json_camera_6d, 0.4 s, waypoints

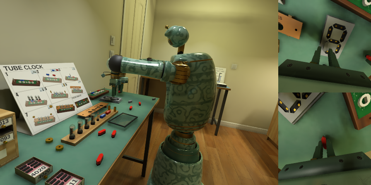R -160 -18 1316, -11 97 23, -83 -22 52, 13. L -183 13 1133, -11 96 25, 11 -24 96, 24. Base. Camera 365, 11 -96 -24
{"right": {"position": [-0.160, -0.018, 1.316], "rotation": [-0.550, 0.130, -0.825, -0.828, -0.218, 0.517], "gripper": 0.013}, "left": {"position": [-0.183, 0.013, 1.133], "rotation": [-0.988, -0.132, 0.078, 0.109, -0.240, 0.965], "gripper": 0.024}, "base": [0.000, 0.000, 0.000]}

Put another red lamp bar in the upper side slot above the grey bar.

{"right": {"position": [-0.173, -0.048, 1.237], "rotation": [-0.396, 0.165, -0.903, -0.912, -0.188, 0.366], "gripper": 0.008}, "left": {"position": [-0.166, -0.004, 1.044], "rotation": [-0.977, -0.055, -0.204, -0.182, -0.269, 0.946], "gripper": 0.034}, "base": [0.000, 0.000, 0.000]}
